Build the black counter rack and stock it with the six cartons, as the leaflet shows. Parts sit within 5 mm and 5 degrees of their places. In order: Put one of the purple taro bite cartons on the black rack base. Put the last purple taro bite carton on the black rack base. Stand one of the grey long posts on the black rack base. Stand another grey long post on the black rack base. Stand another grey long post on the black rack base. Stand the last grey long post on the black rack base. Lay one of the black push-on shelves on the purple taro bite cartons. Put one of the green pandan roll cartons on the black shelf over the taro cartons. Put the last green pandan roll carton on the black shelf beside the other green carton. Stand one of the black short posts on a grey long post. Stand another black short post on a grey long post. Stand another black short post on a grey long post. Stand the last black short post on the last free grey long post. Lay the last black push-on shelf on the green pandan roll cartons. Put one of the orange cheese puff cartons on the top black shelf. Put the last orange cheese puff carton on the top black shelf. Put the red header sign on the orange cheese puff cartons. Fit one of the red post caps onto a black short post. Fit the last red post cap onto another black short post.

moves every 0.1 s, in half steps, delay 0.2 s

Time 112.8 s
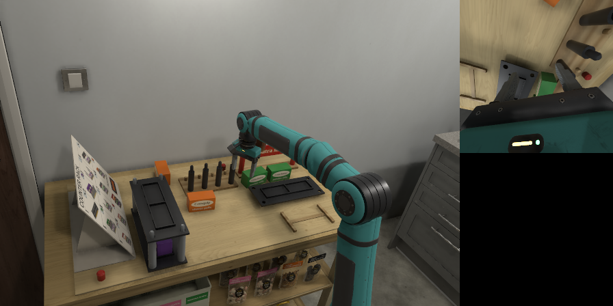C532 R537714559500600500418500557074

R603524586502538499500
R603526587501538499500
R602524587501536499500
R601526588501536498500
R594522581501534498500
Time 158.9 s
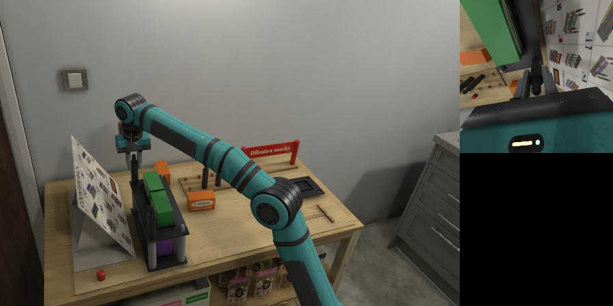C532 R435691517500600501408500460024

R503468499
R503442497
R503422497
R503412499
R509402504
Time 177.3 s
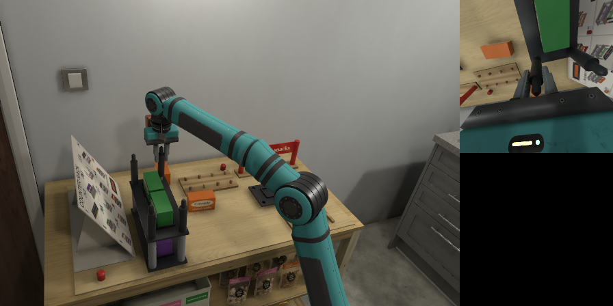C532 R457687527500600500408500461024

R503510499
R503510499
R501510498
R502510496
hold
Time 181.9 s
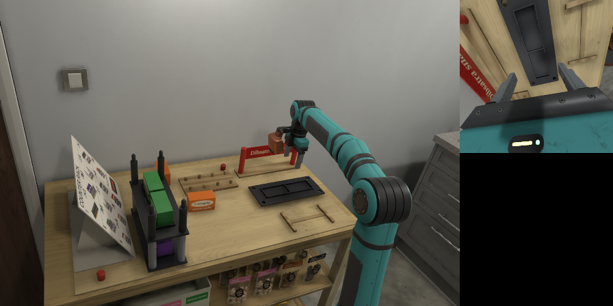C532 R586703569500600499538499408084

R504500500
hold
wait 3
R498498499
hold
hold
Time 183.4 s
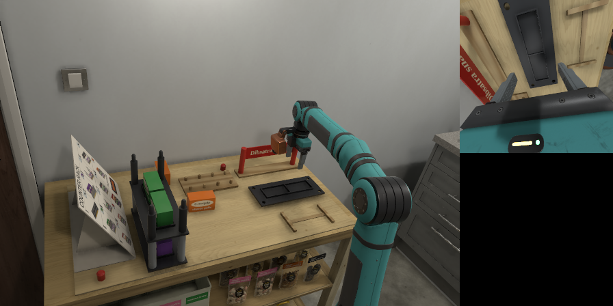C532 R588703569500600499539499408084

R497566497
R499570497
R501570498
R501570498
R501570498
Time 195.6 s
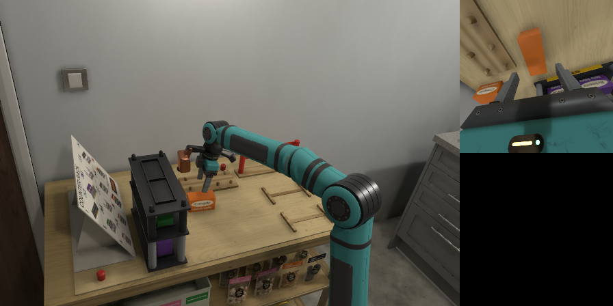C532 R495720534484598494530499405074

R503520499
R503508499
hold
hold
hold
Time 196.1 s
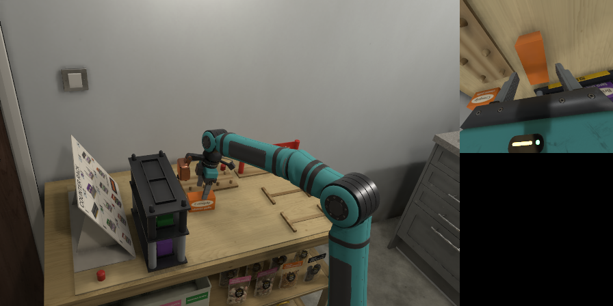C532 R495725534484599494530500405074

R503500499
R503504499
R503510499
R501512498
R501512498
R503512499
R502510501
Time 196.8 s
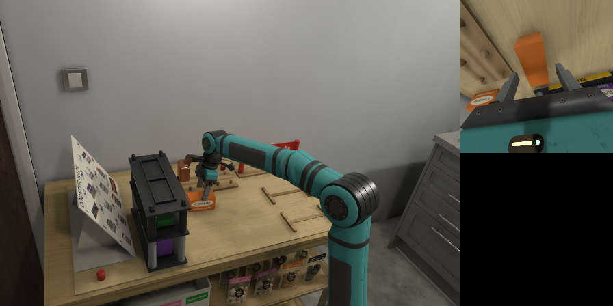C532 R495727534484599494530500405074

R502510501
R502510501
R503512499
R503512499
R503510499
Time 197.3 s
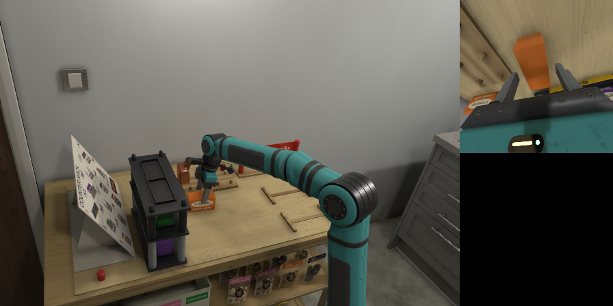C532 R495730534484599494530499405074

R503510499
R503510499
R503512499
R503512499
R503512499
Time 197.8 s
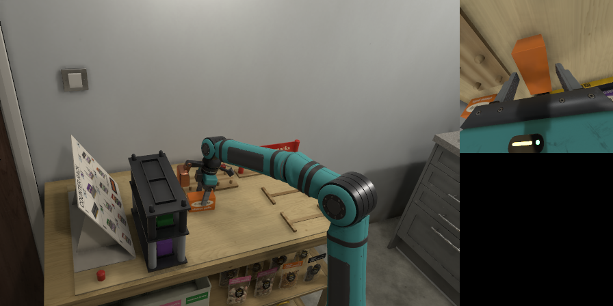C532 R495733534484599494530500405074

R501510498
R501508498
hold
hold
hold
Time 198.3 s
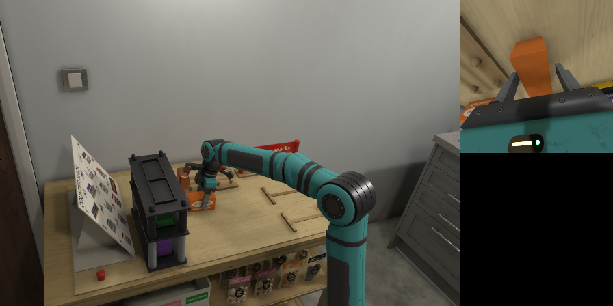C532 R495736534484599494530500405074

R503496499499500502474
hold
hold
R503498499500500500497
hold
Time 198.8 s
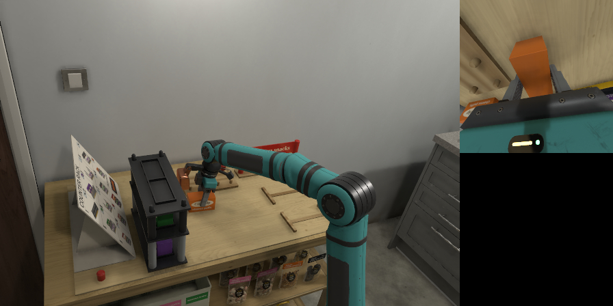C532 R495736534483598494530499405050

hold
R503492499500500500496
R503468499500500500508
R503438499
R503404499
R503382499
R502370501
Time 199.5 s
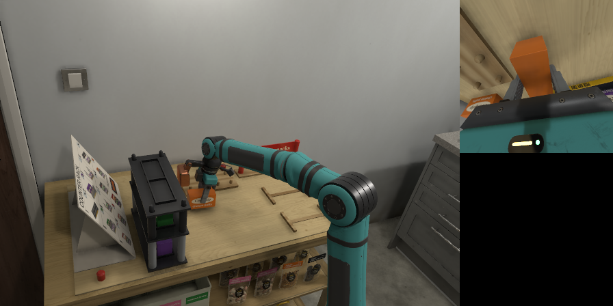C532 R495730534483598494530499405049

R502364501
R503362499
R501362498500502500500
R497364495500506500500
R490366491500512500500
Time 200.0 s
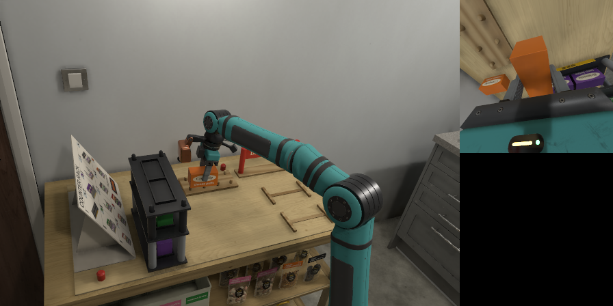C532 R495700534483598494530500404049

R479372481500522500500
R468384472500532500500
R460404468500540500500
R458422466500544500500
R458440467500546500500
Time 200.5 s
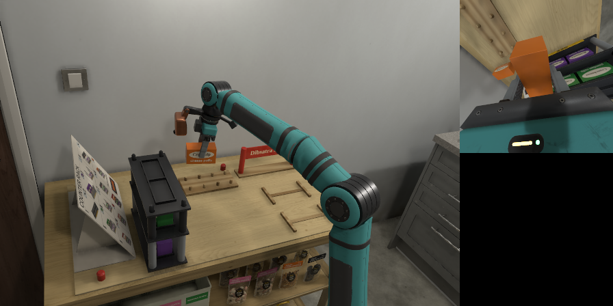C532 R489674530483598497512499401049

R458450466500546502500
R457458465500546502500
R457464466502546502500
R458472466502546500500
R457480465500546500500
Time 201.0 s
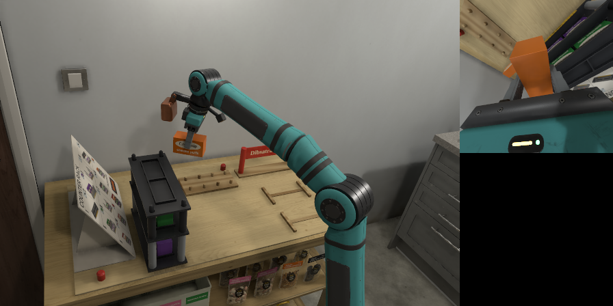C532 R480663523483598504477500403049

R458486465500546500500
R457492465500546500500
R457498465500546500500
R457502464501546502500
R458510465501546502500
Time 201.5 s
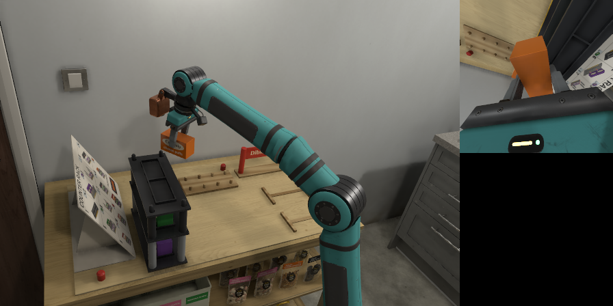C532 R470661516486599509445500416049

R461514465500546500500
R460518463500546500500
R459520465500544500500
R462518467500542500500
R467516470500538500500
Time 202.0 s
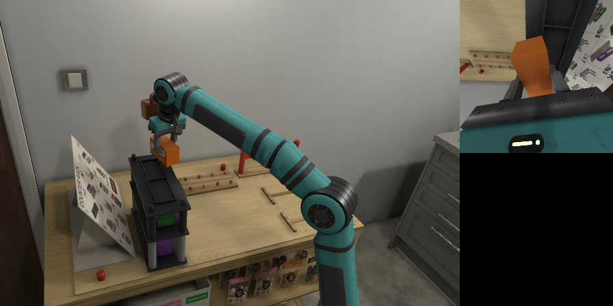C532 R460665509490598514420500440049

R475512476500530500500
R484506484500520500500
R490502488499512502500
R495500491499508502500
hold
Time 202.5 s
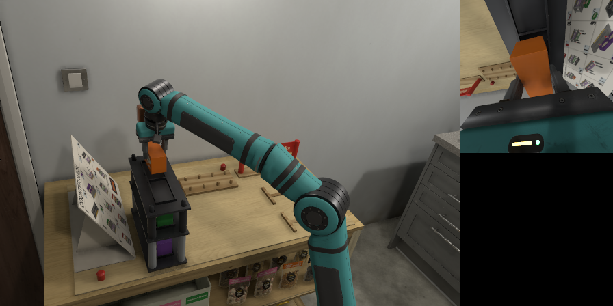C532 R455668505493598516409500458049

R502498496500502500500
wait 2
R503496499
hold
R503498499
R503504499
R502508501
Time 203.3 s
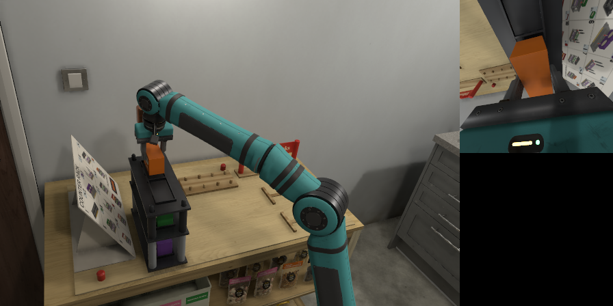C532 R454668504493599516408500460049

R502510501
R503510499
R503510497
R503510497
R503510499
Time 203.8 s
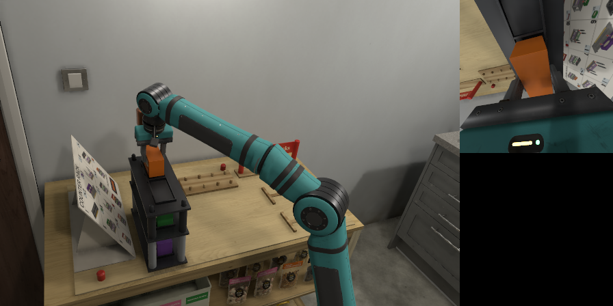C532 R454671504493599516408500460049

R503510499
R503506499
hold
hold
R503496499501500498515
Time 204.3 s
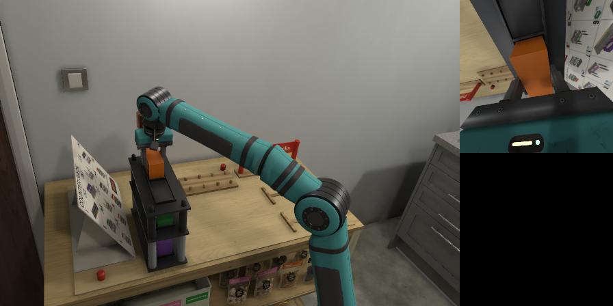C532 R454674504493599516408500460049

R503490499
R503470499
R504448502
R504430515
R504426537499502502500
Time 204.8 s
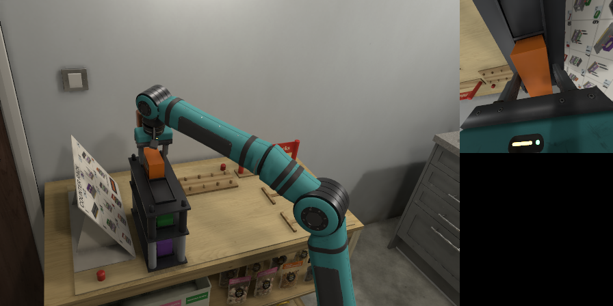C532 R454670504494599516408501460064

R501446572
R500472602500504500504
R498496623
R499510627
R500524626502504501500
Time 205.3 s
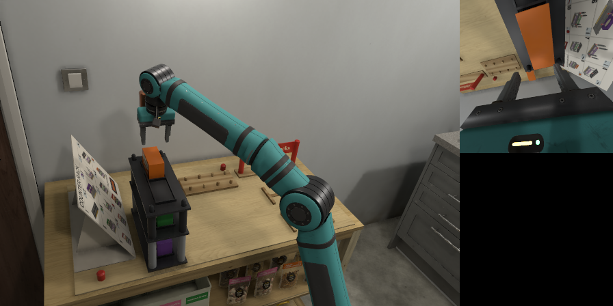C532 R453660520494599516408500462068

R503536620502504501503
R502552613
R500566608500502500500
R499578601
R500586594500502500500
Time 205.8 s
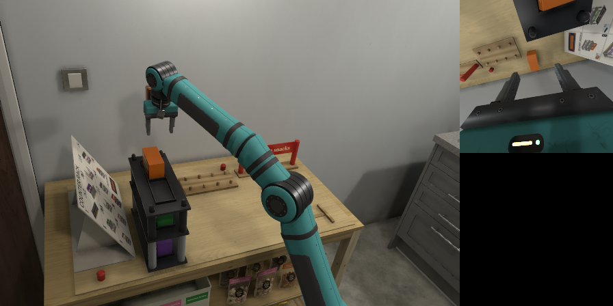C532 R453669546494599516407500464071

R502594584
R502600574502502501503
R503608561502502501500
R501614549
R502618535
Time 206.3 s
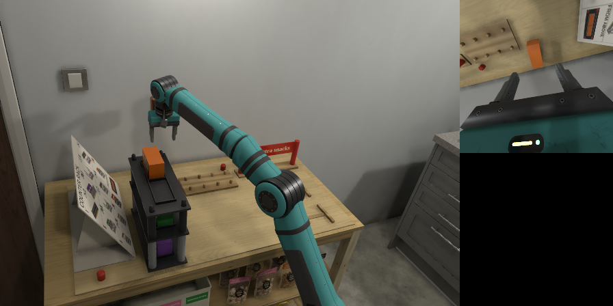C532 R452691565494599516406500465074

R502620522
R505612510
R503600503
R503576499
R503554499
